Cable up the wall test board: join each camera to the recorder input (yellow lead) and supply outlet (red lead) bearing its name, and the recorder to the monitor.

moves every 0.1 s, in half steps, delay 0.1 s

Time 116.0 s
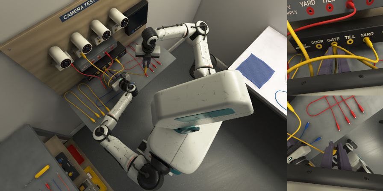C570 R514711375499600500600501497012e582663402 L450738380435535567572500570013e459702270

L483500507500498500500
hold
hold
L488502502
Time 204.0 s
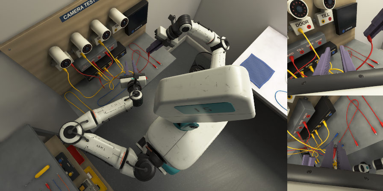C570 R517695391443582500582557499010e618681393 L492691372486534593599501515028e438659267

L600464553498520499500
L595474544499518498500
L573498526500512500500
L547516509500506500500
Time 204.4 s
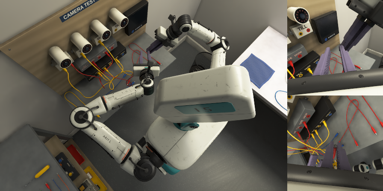C570 R517695391443582500582557499010e618681393 L513685383499536593600500501028e448653281

L523516501
hold
hold
hold
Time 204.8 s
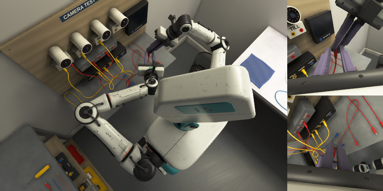C570 R517695391443582500582557499010e618681393 L518687383500536593600500500028e451655286

hold
L499514502500502500500
L498528507498502501500
L497530509
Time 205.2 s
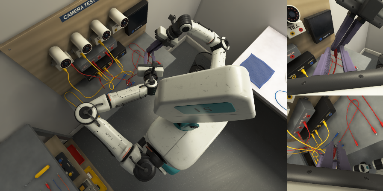C570 R517695391443582500582557499010e619681393 L518689383501536593600500499028e451655286

L500526508498502501500
L500520508
L499514509
L499508504
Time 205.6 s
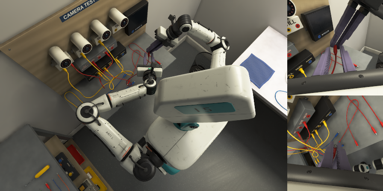C570 R517695391443582500582557499010e619681393 L517694385502537593600501498028e451659287

L500502500500500500472
L502500499
hold
hold
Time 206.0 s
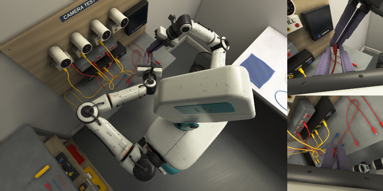C570 R517695391443582500582557499010e619681393 L518695386502537593600501498014e451659287

hold
hold
hold
hold
R500500500500500500516
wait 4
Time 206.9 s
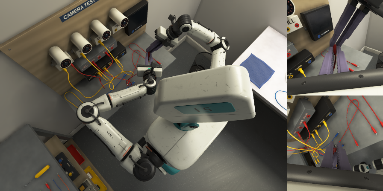C570 R517695391442582500582557499020e619681393 L518695386502537593600501498010e451659287

hold
R506494505
R515484514
R524480511
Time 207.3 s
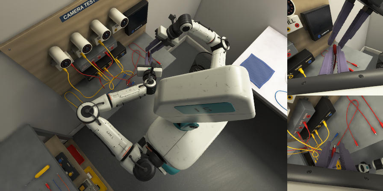C570 R518694392443582500582557499026e619680393 L518695386501537593600501498010e451659287

R532490494
R527498485 L498490494500496500500
L497474484500492500500
L485454473500482500500
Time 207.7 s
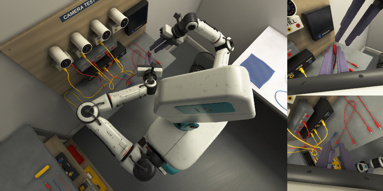C570 R523691391442582500582558499026e624679391 L517693385500537593600501500010e451659287

L464438463502472499500
L438440461502466499500
L407454464500462500500
L386472470501462502500e483472465
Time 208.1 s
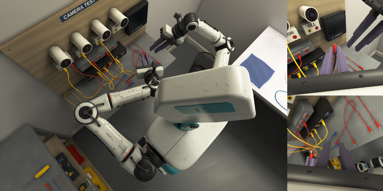C570 R523692391442582500582558499026e624679391 L507681377481536591598500520010e452651286

L380486476501464502500
L379498481500466500500
L378504483500468500500
L380510483501468502500
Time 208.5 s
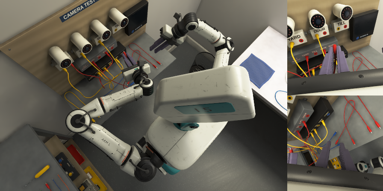C570 R523692391442582500582558499026e624679391 L481679372458536583589500545010e447648277

L383518481502468501500
L390528488502470499500
L398536500500474500500
L410532519501480502500
